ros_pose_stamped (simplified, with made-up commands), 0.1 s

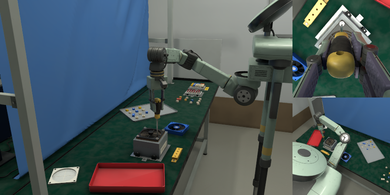R 616 322 271, 0 0 -100, 75 66 0, 30. Base. Camera 257 1463 712, 32 -89 -31, -94 -33 -2
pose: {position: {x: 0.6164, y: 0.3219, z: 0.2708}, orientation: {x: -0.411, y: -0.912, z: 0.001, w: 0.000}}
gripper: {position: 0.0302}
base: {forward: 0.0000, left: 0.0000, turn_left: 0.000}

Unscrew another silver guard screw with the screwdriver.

pose: {position: {x: 0.6160, y: 0.3230, z: 0.2712}, orientation: {x: -0.631, y: -0.776, z: 0.001, w: 0.000}}
gripper: {position: 0.0213}
base: {forward: 0.0002, left: -0.0001, turn_left: 0.000}
